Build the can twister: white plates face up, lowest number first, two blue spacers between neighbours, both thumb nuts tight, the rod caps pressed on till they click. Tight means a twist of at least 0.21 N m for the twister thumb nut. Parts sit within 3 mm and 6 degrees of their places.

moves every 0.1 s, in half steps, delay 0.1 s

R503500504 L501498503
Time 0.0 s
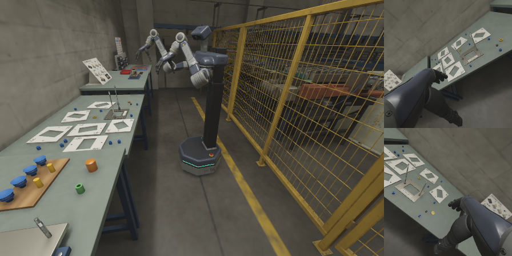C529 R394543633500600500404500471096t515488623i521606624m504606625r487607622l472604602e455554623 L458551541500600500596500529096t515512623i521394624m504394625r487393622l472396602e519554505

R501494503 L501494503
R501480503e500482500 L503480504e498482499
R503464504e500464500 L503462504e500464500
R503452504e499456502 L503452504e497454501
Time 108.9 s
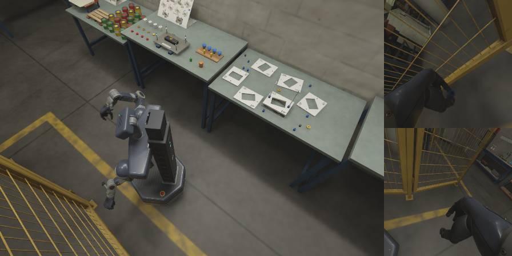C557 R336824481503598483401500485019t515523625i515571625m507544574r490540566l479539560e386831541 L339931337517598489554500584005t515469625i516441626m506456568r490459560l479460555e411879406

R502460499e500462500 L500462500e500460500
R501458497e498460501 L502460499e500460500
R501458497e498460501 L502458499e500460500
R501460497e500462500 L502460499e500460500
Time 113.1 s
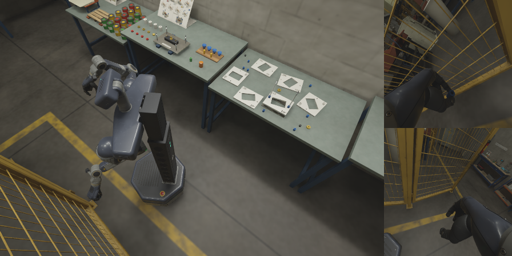C557 R336753481503598483401500485019t515523625i515571625m507544574r490540566l479539560e386758541 L338860338517598489554500584005t515469625i516441626m506456568r490459560l479460555e411805406

R501456497e500458500 L501458497e499460498
R503458497e500460500 L502460499e500460500
R504460498e500462500 L502462499e500460500
R502460499e500462500 L502460499e500460500
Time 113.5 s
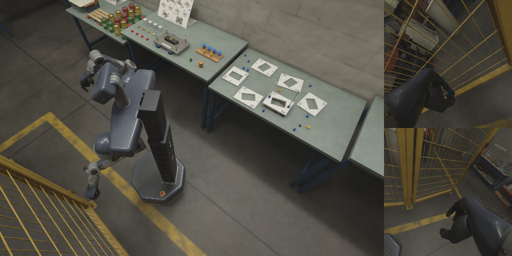C557 R336744481503598483401500485019t515523625i515571625m507544574r490540566l479539560e386749541 L338851338517598489554500584005t515469625i516441626m506456568r490459560l479460555e411796406

R501460497e500460500 L501460497e498460501
R501460497e500460500 L501460497e498460501
R503460497e500462500 L502462499e499460498
R503464497e502466499 L502466499e499460498
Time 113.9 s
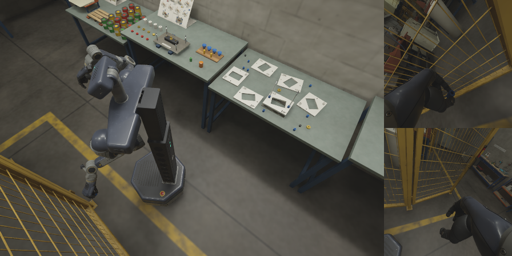C557 R336734481503598483401500485019t515523625i515571625m507544574r490540566l479539560e386740541 L338841338517598489554500584005t515469625i516441626m506456568r490459560l479460555e411787406

R504472498e504474498 L502474499e499464498
R502484499e502486499 L501486497e499480498
hold
hold
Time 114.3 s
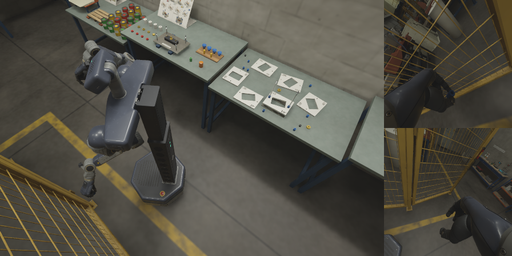C557 R336728481503598483401500485019t515523625i515571625m507544574r490540566l479539560e387734541 L339835338517598489554500584005t515469625i516441626m506456568r490459560l479460555e411780406

hold
R503498497 L502498499
hold
hold
L497496497
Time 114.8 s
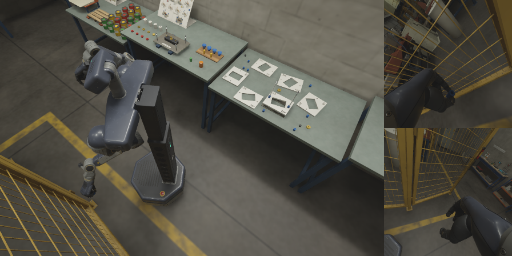C557 R336728481503598483401500485019t515523625i515571625m507544574r490540566l479539560e387734541 L338835338517598489554500584005t515469625i516441626m506456568r490459560l479460555e411780406

L489492496502500504500e502512479
L480486494505502506500e507520462
L469478495506504508500e503526450
L460470499507504510500e500530438
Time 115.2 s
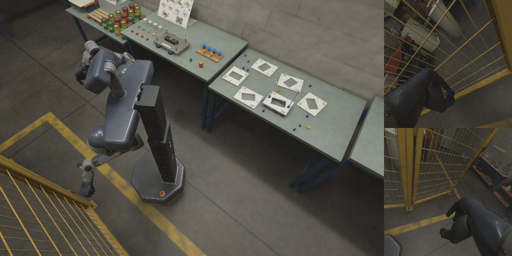C557 R336728481503598483401500485019t515523625i515571625m507544574r490540566l479539560e387734541 L336834337515598490555500584005t515469625i516441626m506456568r490459560l479460555e412782402

L452464505508506512500e497532427
L440456514510510513500e488532415
L433450526513512514500e478530409
L428442540514516516500e468524407
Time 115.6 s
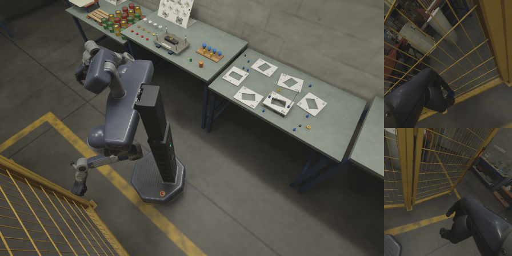C557 R336728481503598483401500485019t515523625i515571625m507544574r490540566l479539560e387734541 L324826339506600495559500581005t515469625i516441626m506456568r490459560l479460555e411789386

L426432558515520517500e456518410
L428424577517524518500t500493498i501508498
L435420594518528516500t500492498m500500499l500500499
L447418604518530516500i502509497r500499499e429500440
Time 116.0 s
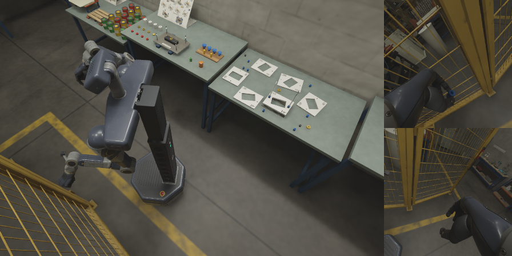C557 R336728481503598483401500485019t515523625i515571625m507544574r490540566l479539560e387734541 L307811352493600507570500571005t515469625i516441626m506456568r490459560l479460555e401793366

L461420612517532514500t501491498i502510497m500500498r500499498l500499499e430494462
L478422614518534511500l500499499e432490472
L492430603516532510500m500500498l500499499e440490479
L502444585515526509500r500500499
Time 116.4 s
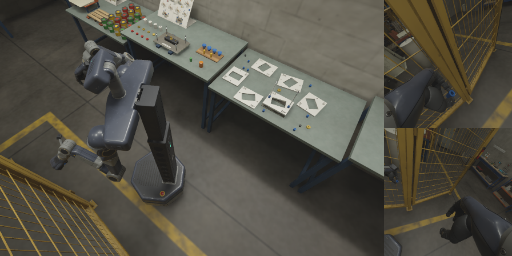C557 R336728481503598483401500485019t515523625i515571625m507544574r490540566l479539560e387734541 L298794378487597522585500552005t514469625i516442626m507456566r490458559l478459553e385792356

L507458563511520504500
L508474536507512501500
L504490514
L503498501503502501500t502492498i501508498l501500499
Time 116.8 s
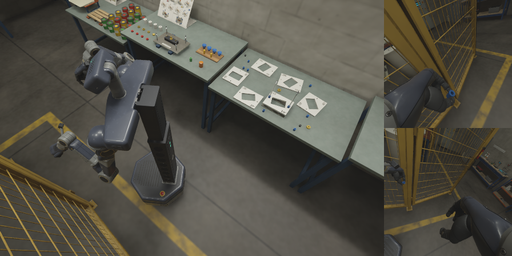C557 R336728481503598483401500485019t515523625i515571625m507544574r490540566l479539560e387734541 L298784393487594531592500538005t514469625i516442626m507456565r490458558l478459553e377790354

Lt502494498i500506498l501500500
Lm500500501r500500501l501501501
Lm500500502r500500502l500501502
Lm500500502
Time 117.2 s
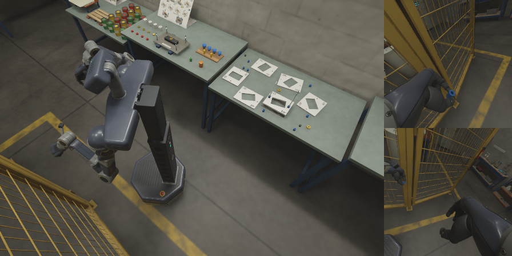C557 R336728481503598483401500485019t515523625i515571625m507544574r490540566l479539560e387734541 L299784393487594532593500537005t515469624i516441626m507456565r490458558l479459553e377790354

hold
L503498497
hold
hold
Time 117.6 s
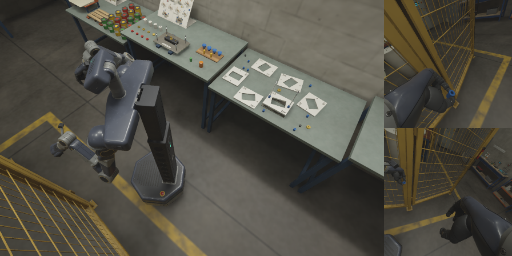C557 R336728481503598483401500485019t515523625i515571625m507544574r490540566l479539560e387734541 L299784393487594532593500537005t515469624i516441626m507456567r490458560l478460554e377790354

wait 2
B500499497
B500498492
B501496487
B501495483
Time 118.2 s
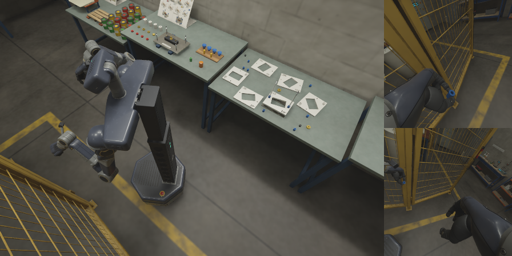C557 R336728482503598483401500486019t515523625i515571625m507544574r490540566l479539560e388734542 L298784394488594532593500536005t515469624i516441626m507456567r490458560l478460554e376790355

B501493479
B501492475
B501491470
B501490466
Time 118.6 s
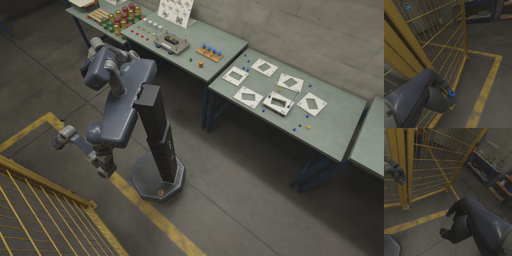C557 R342728492502598482400500493019t515523625i515571625m507544574r490540566l479539560e396734546 L297784407490594533596500529005t515469624i516441626m507456567r490458560l478460554e372790361

B501489462
B501487458
B501486453
B501485450
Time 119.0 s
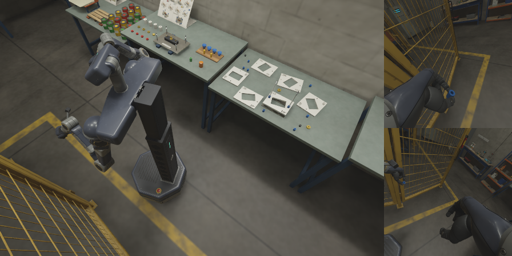C557 R350728504500598482400500504019t515523625i515571625m507544574r490540566l479539560e412734553 L297784425494594534598500519005t515469624i516441626m507456567r490458560l478460554e367790372

B502484447
B502483443
B501482439
B501481437
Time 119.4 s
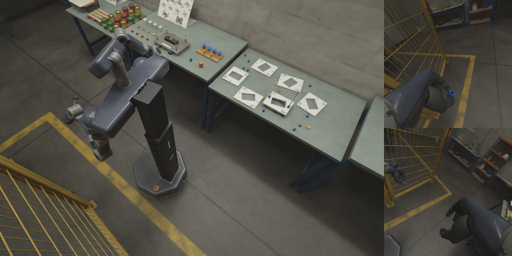C557 R368728524496598483403500523019t515523625i515571625m507544574r490540566l479539560e435734560 L301784456500594534600500500005t515469624i516441626m507456567r490458560l478460554e360790389

B502480434
B502479431
L501500497 B502478428
B502477426
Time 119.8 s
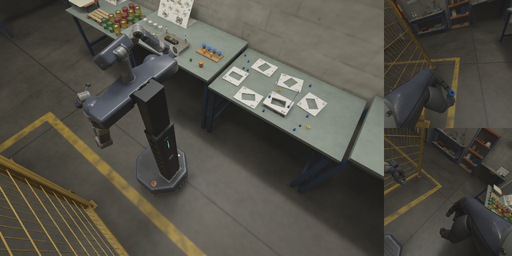C557 R393728542493598484409500542019t515523625i515571625m507544574r490540566l479539560e464734563 L313784489507594534598500480005t515469624i516441626m507456567r490458560l478460554e357790410

B502477424
Lt500494499i501507498m500500501 B501477422
B501476420
B502475418
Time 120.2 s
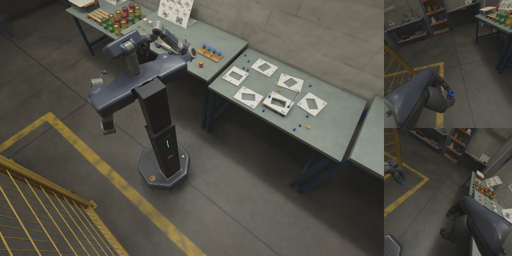C557 R420728554490598486420500560019t515523625i515571625m507544574r490540566l479539560e498734559 L331784519514594531592500460005t515469624i516441626m507456567r490458560l478460554e358790436

B502475417
B501475416
B501474416
B502474415
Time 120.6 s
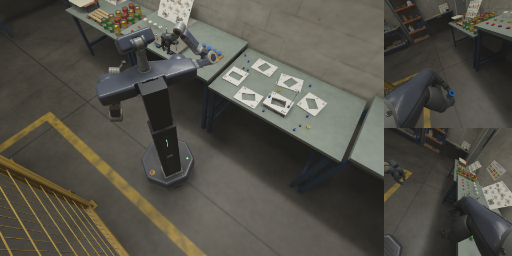C557 R461728561486598489441500580019t515523625i515571625m507544574r490540566l479539560e533734546 L365784553523594526576500435006t515469625i516441626m507456568r490458560l478460554e366790462

B502474415
B501474414
B501475415
B502475415
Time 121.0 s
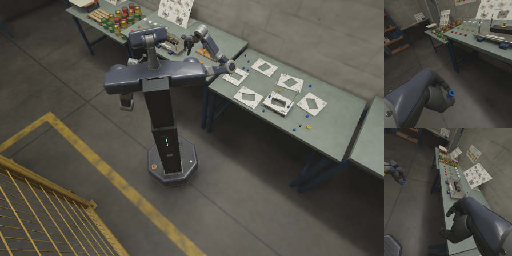C557 R499728557484598493464500593019t515523625i515571625m507544574r490540566l479539560e565734524 L405784574529594519557500418006t515469625i516441626m507456568r490458560l478460554e382790486

B502475416
B502475417
B502475418
B501475419
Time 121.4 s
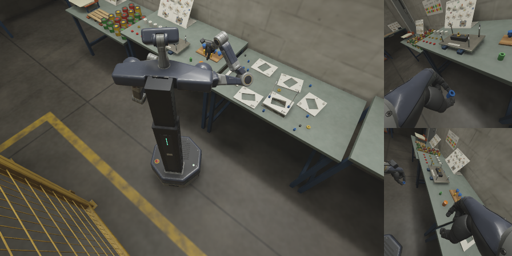C557 R533728544482598498489500599019t515523625i515571625m507544574r490540566l479539560e589734494 L447784584532594511534500406006t515469625i516441626m507456568r490458560l478460554e402790505

B501476420
B502477422
B502477425
B502478427
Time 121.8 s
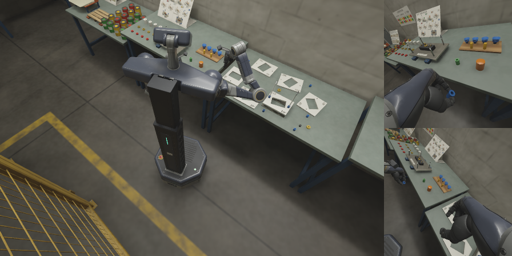C557 R562728523482598502513500599019t515523625i515571625m507544574r490540566l479539560e604734461 L488784583534594503510500400006t515469625i516441626m507456568r490458560l478460554e426790518

B501479429
B501479432
B502480435
B502481437
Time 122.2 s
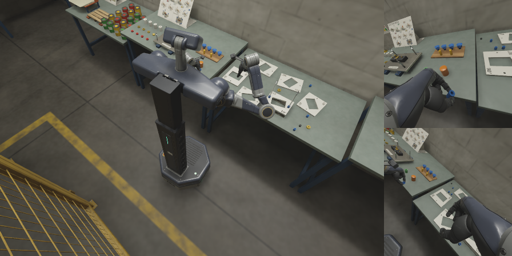C557 R580728503483598505532500595019t515523625i515571625m507544574r490540566l479539560e610734430 L519784576534594496490500400006t515469625i516441626m507456568r490458560l478460554e449790524

B501482440
B501483444
B502485448
B502486452
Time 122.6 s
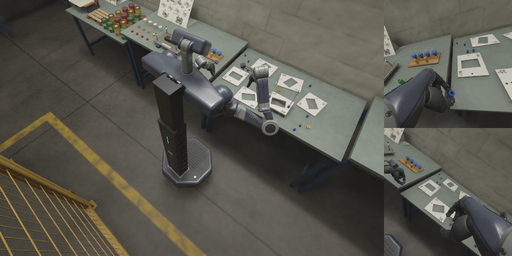C557 R595728477485598509551500586019t515523625i515571625m507544574r490540566l479539560e610734402 L550784561533594490470500405006t515469625i516441626m507456568r490458560l478460554e469790525

B501486456
B501487459
B501489463
B501491467
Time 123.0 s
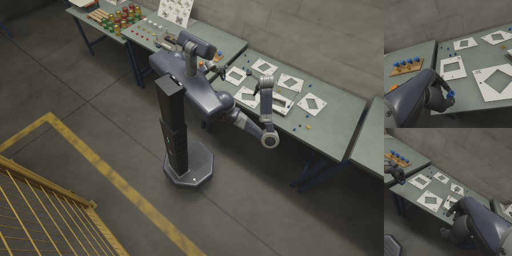C557 R602728459486598511562500579019t515523625i515571625m507544574r490540566l479539560e606734382 L569784548531594485458500409006t515469625i516441626m507456568r490458560l478460554e484790523

B501492472
B501493476
B501494480
B501495484
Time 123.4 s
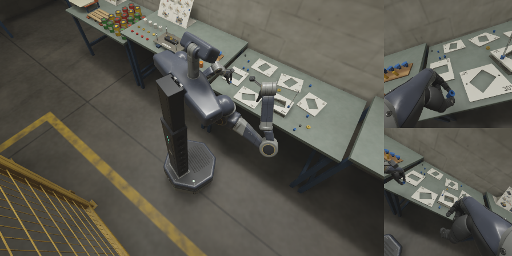C557 R605728447487598512568500573019t515523625i515571625m507544574r490540566l479539560e602734370 L579784539530594483450500413006t515469625i516441626m507456568r490458560l478460554e493790521

B500496489
B500498494
hold
hold
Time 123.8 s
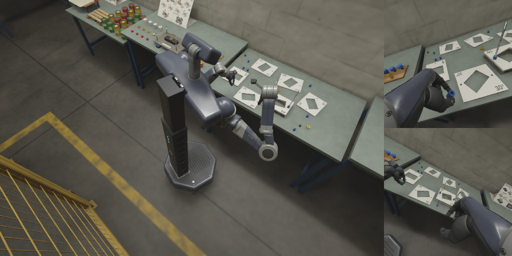C557 R606728443487598512570500571019t515523625i515571625m507544574r490540566l479539560e601734365 L583784536529594482448500415006t515469625i516441626m507456568r490458560l478460554e497790520

hold
hold
hold
L513506509498498496500
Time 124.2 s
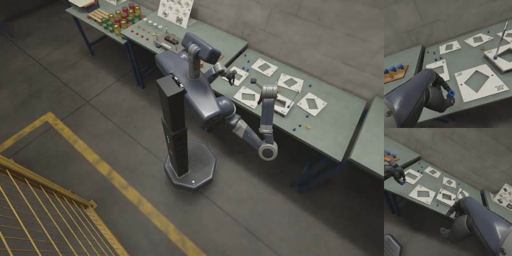C557 R606728443487598512570500571019t515523625i515571625m507544574r490540566l479539560e601734365 L583784536529594482448500415006t515469625i516441626m507456568r490458560l478460554e497790520

L532514521497498495500
L550522532496498491500
L565530541492496488500
L579534547491494486500
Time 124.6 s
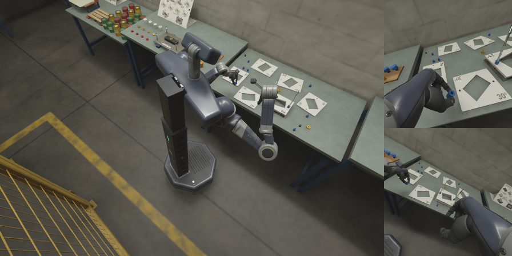C557 R606728443487598512570500571019t515523625i515571625m507544574r490540566l479539560e601734365 L590787540533592480449500414006t515469625i516441626m507456568r490458560l478460554e498790522

L588538552492494484500t501493498i501508498
L592540557492494482500t501492498m500500499
L595542558491492480500i501509497r500500499e536478534
L595542558493492481500t502491498i502510497m500500498l500499499
